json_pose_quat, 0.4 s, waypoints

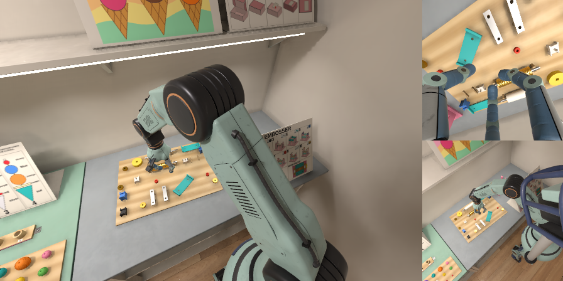R 508 202 147, 1 -2 -100, 88 47 0, 36, tips 0 -39 147, 17 10 147, -17 9 147. Base. Camera 41 178 754, 63 -28 -72, -40 -91 0
{"arm": {"position": [0.508, 0.202, 0.147], "rotation": [0.008, 0.516, 0.856, -0.007], "gripper": 0.036, "thumb": [0.000, -0.039, 0.147], "index": [0.017, 0.010, 0.147], "middle": [-0.017, 0.009, 0.147]}, "base": [0.000, 0.000, 0.000]}

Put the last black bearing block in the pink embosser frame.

{"arm": {"position": [0.476, 0.312, 0.124], "rotation": [0.002, 0.316, 0.949, -0.001], "thumb": [0.000, -0.040, 0.147], "middle": [-0.016, 0.010, 0.146]}}
